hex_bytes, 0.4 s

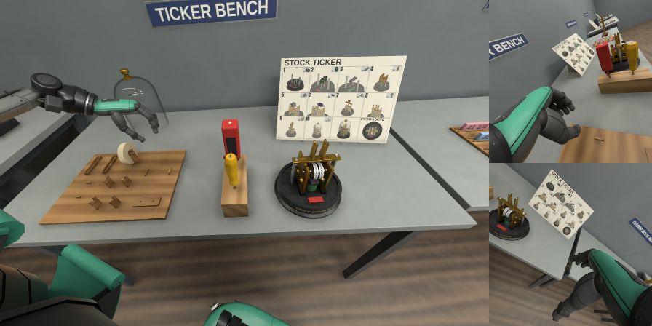R 472 184 97, 1 100 0, 6 0 100, 96, tips 15 -12 123, 21 106 124, 4 106 125, -13 107 122, -28 104 102. L -314 314 448, 34 94 -6, -79 25 -55, 30, tips 15 -24 125, 21 -70 125, 4 -69 126, -12 -70 122, -28 -72 109. Base. Head 24 38. Camera 1281, -4 72 70, 100 6 0

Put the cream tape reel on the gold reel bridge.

8008008008008008000008008008008008008008008008008008008008008008006039EE7C26E060AAD8AE3800800800800800800800800800800800800800800800800800800800800
